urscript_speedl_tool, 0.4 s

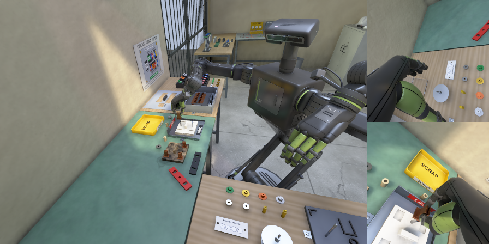R -74 556 875, 0 100 -1, -96 0 27, 4, tips 15 35 124, 15 63 125, 7 45 63, -10 43 56, -22 41 51. L 298 365 345, 0 100 0, 93 0 36, 96, tips 15 12 123, 21 -106 124, 4 -106 125, -13 -107 122, -28 -104 102. Base. Camera 1537, -5 58 81, 100 8 0

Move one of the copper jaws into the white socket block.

speedl(in_tool([-0.142, -0.006, 0.089, 0.00, 0.00, 0.01]), a=5) # right
rq_move(255) # right
set_thumb([0.000, 0.000, 0.000]) # right
set_index([0.000, 0.000, 0.000]) # right
set_middle([0.000, 0.000, 0.000]) # right
set_ring([0.000, 0.000, 0.000]) # right
set_little([0.000, 0.000, 0.000]) # right
speedl(in_tool([0.002, 0.001, -0.001, 0.00, 0.00, 0.00]), a=5) # left
rq_move(0) # left
set_thumb([0.000, 0.000, 0.000]) # left
set_index([0.000, 0.000, 0.000]) # left
set_middle([0.000, 0.000, 0.000]) # left
set_ring([0.000, 0.000, 0.000]) # left
set_little([0.000, 0.000, 0.000]) # left
set_base([0.000, 0.000, 0.000])
